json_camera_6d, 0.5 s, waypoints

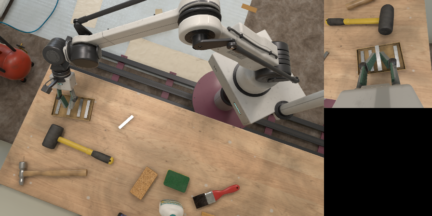R -393 -12 948, -10 75 66, -99 -15 2, 13. Camera 987, 1 -18 -98
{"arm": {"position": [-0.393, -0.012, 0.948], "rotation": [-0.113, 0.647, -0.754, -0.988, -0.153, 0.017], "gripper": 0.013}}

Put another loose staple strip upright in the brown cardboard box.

{"arm": {"position": [-0.394, -0.012, 0.955], "rotation": [-0.112, 0.648, -0.754, -0.988, -0.152, 0.017], "gripper": 0.009}}
